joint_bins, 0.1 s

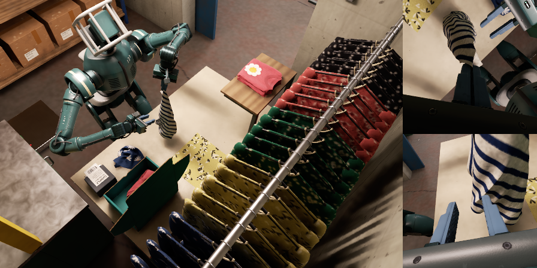R joints 56 56 -54 120 115 -54 -43, 388 -63 208, -1 88 -47, 100 1 1, 35. L joints 125 16 -89 72 129 -104 8, 426 28 408, -9 -14 -99, -83 -54 15, 2. Torso joints 354. Base. Camera 1176 -589 1501, -34 42 -84, 75 66 3

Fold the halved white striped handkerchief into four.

129 127 128 127 128 128 128 81 129 129 127 130 128 130 140 1 128 128 128 128
